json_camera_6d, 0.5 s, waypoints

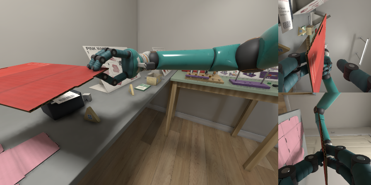R -99 -54 219, -65 33 -69, 2 -90 -44, 0, tips 0 -7 145, 12 6 147, -12 7 146. L -340 -35 159, 64 -30 71, 2 -91 -41, 40, tips 0 29 145, 12 -28 147, -12 -29 146. Base. Head -40 25. Camera 1048, 0 -91 -42
{"right": {"position": [-0.099, -0.054, 0.219], "rotation": [0.759, 0.299, -0.579, 0.016, -0.897, -0.442], "gripper": 0.000, "thumb": [0.000, -0.007, 0.145], "index": [0.012, 0.006, 0.147], "middle": [-0.012, 0.007, 0.146]}, "left": {"position": [-0.340, -0.035, 0.159], "rotation": [-0.768, -0.280, 0.576, 0.023, -0.911, -0.412], "gripper": 0.040, "thumb": [0.000, 0.029, 0.145], "index": [0.012, -0.028, 0.147], "middle": [-0.012, -0.029, 0.146]}, "base": [0.000, 0.000, 0.000], "head": [-0.701, 0.437]}

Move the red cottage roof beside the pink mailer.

{"right": {"position": [-0.099, -0.054, 0.220], "rotation": [0.759, 0.299, -0.579, 0.017, -0.897, -0.442], "gripper": 0.000, "thumb": [0.000, 0.013, 0.133], "index": [0.012, -0.013, 0.137], "middle": [-0.012, -0.008, 0.138]}, "left": {"position": [-0.370, -0.014, 0.114], "rotation": [-0.770, -0.282, 0.573, 0.023, -0.909, -0.417], "gripper": 0.041, "thumb": [0.000, 0.029, 0.145], "index": [0.012, -0.027, 0.146], "middle": [-0.012, -0.029, 0.146]}, "base": [0.000, 0.000, 0.000], "head": [-0.707, 0.437]}
